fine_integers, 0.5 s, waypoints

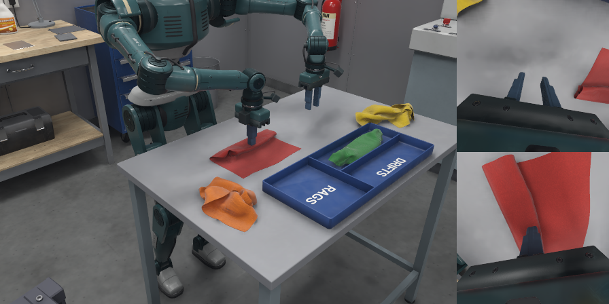R 423 6 31, -2 1 -100, 100 0 -2, 0. L 443 285 82, 1 0 -100, 1 -100 0, 34. Base. Camera 1268 -837 665, -65 57 -49, 67 75 -2
42298,613,3101,-22034,-22096,26,0,44264,28540,8242,31393,102,161,3362,0,0,0

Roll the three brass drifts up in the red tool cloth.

44466,618,2956,-22047,-22090,-10,0,44281,28547,8248,31390,103,161,3362,10,-15,4
